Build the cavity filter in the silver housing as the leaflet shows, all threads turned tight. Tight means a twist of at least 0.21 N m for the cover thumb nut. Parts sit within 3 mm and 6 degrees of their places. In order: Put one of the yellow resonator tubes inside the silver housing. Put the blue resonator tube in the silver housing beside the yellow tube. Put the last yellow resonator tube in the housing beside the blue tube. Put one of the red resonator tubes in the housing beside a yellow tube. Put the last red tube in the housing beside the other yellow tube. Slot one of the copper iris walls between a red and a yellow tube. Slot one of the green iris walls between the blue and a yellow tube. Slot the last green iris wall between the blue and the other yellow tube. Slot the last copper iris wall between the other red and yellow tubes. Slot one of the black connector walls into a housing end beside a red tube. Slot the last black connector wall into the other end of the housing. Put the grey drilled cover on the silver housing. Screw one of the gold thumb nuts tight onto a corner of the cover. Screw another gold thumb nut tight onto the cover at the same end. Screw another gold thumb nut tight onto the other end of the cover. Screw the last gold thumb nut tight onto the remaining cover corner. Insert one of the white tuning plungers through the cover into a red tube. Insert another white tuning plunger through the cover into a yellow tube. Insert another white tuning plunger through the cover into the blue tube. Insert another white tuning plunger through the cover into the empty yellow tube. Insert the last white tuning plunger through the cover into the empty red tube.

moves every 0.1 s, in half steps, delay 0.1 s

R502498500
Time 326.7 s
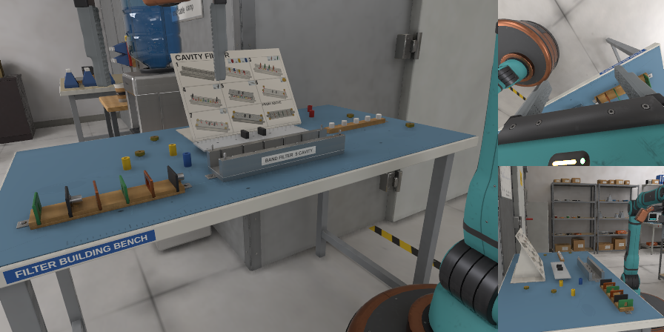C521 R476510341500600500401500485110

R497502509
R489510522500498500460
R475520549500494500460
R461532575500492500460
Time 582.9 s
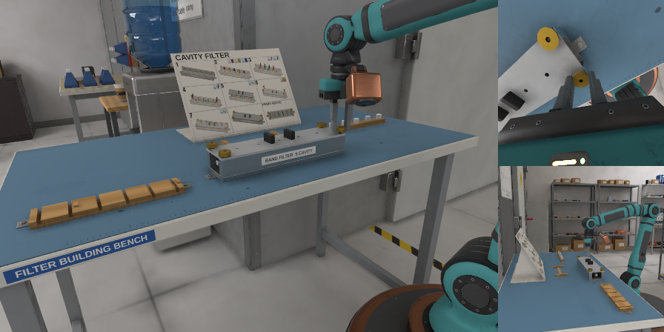C521 R559557462500600500600500502025

R500500498500624500500
R500500498500624500500
R500502498500624500500
R500502498500624500500
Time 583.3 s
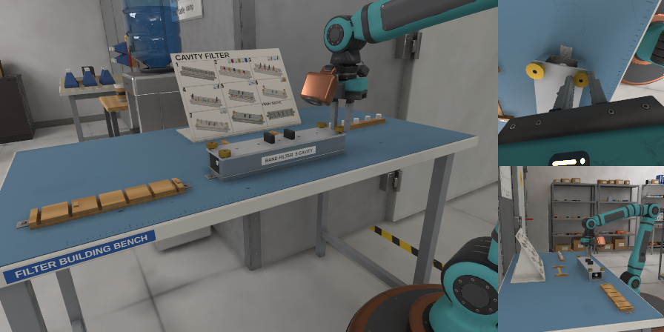C521 R559557462500600500573500432025

R500502498500626500500
R500500498500626500500
R500500498502624500500
R500500498502624500500
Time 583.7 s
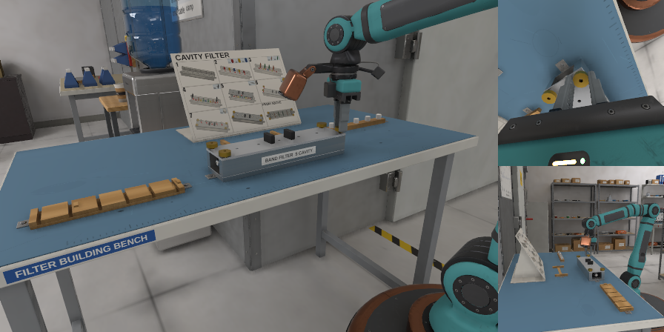C521 R559557462500600500503500400025

R500500498500624500500
R500500498500624500500
R500500498502624500500
R500500498502624500500
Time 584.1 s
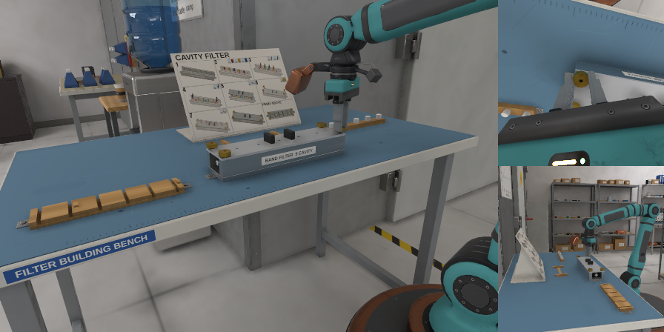C521 R559557462500600500431500427025

R500500498500624500500
R500500500500624500500
R502500500500624500500
R500500498500624500500
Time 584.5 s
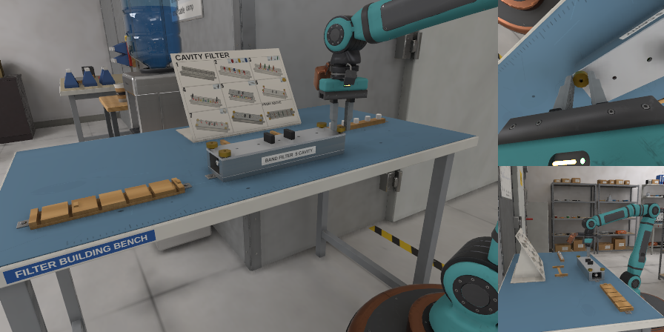C521 R559557462500600500400500497025

R500500498500626500500
R500500498500626498500
R502500498500624498500
R502500498500624500500
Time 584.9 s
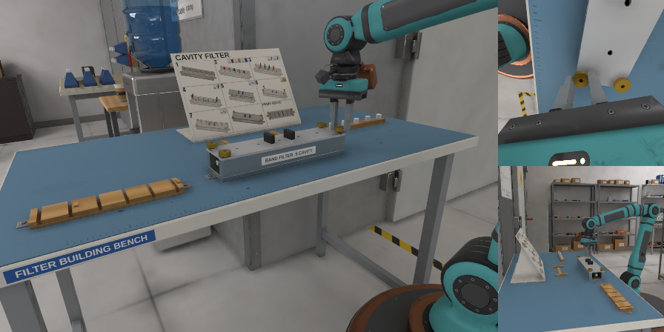C521 R559557462500600500428500569025

R502500498500624500500
R502500498500624500500
R502500498500624500500
R502500498500624500500
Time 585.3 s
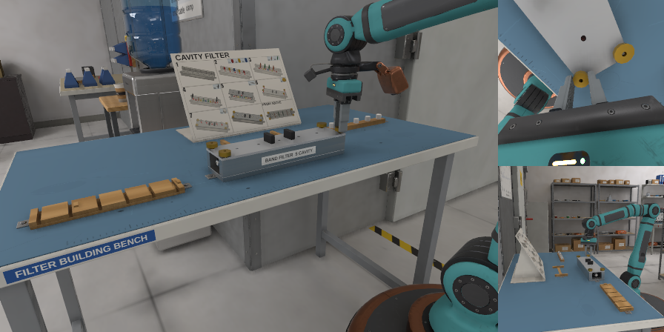C521 R559557462500600500497500600025

R502500498500618500500
R502500498498580500500
R502500498498540500500
hold
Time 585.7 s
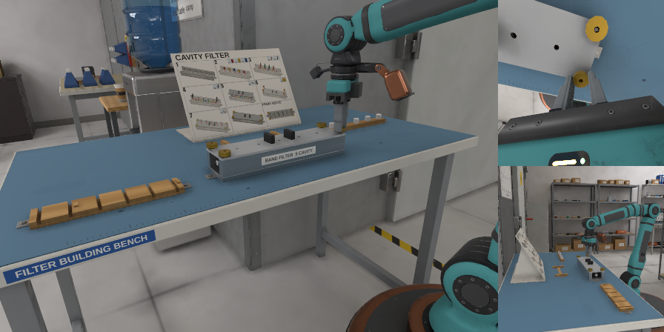C521 R559557462500600500557500582025

hold
hold
R502498498500500500500
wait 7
R502498498500500500511
hold
hold
hold
hold
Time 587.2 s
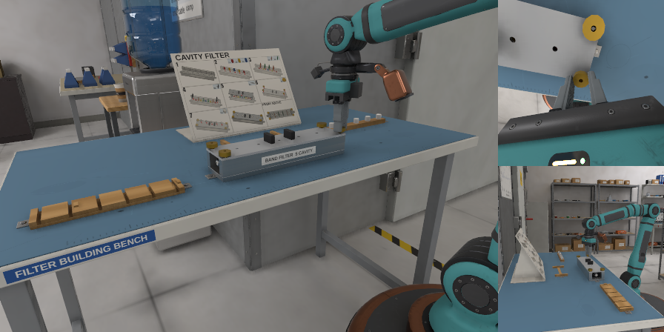C521 R559557462500600500560500580025

hold
hold
R500498498500474500500
R500500500500434500500
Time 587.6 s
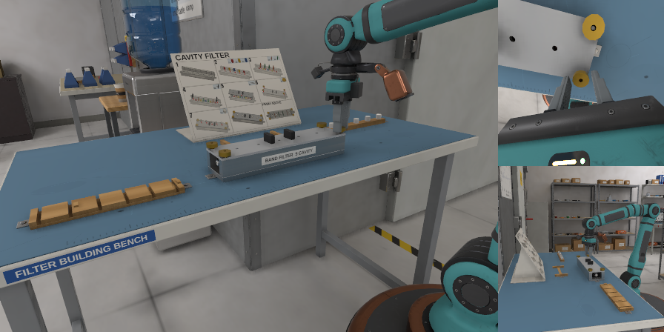C521 R559557462500600500559500581036

R500500500500400500500
R500500500500384500500
R500500498500378500500
R502498498500376500500
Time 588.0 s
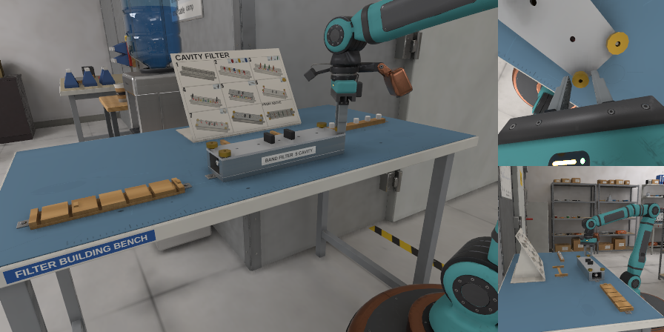C521 R559558463500600499502501600036

R502498498502376500500
R502498498502376500500
R500498498502376500500
R500498498500376500500
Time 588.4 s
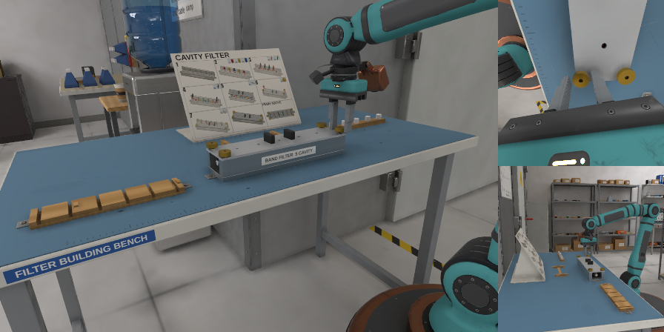C521 R559558462500600500431500572036

R500498498500376500500
R502498498500376502500
R502498498500376502500
R502498498500376502500
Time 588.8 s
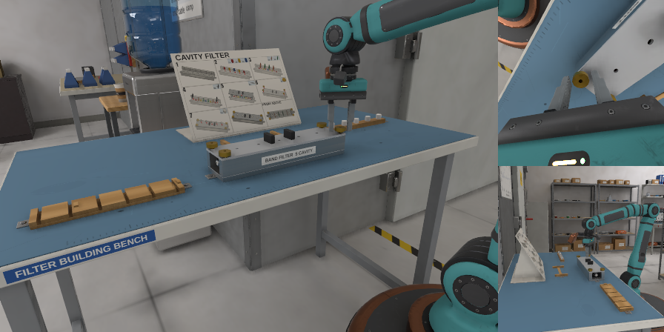C521 R559558462500600500400500502036

R500498498500376500500
R500498498500376500500
R502498500500376500500
R502498500500376502500
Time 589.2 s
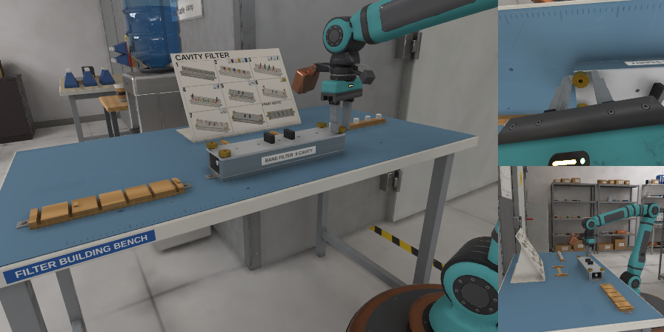C521 R558558462501600500428501431036

R502498500500376502500
R500498498500376500500
R500498498500376500500
R500498498498376500500
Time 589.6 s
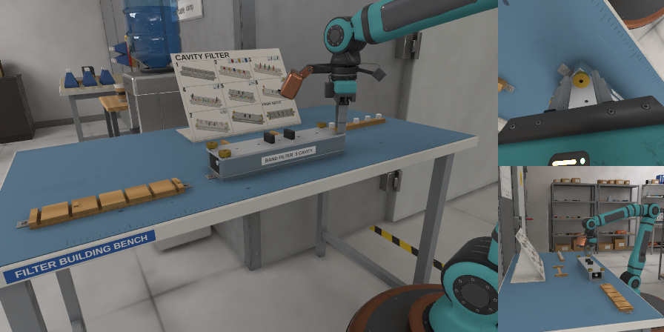C521 R559558462500600501498501400036

R502498498498376500500
R502498498500376500500
R502498498500376500500
R500498498500376500500
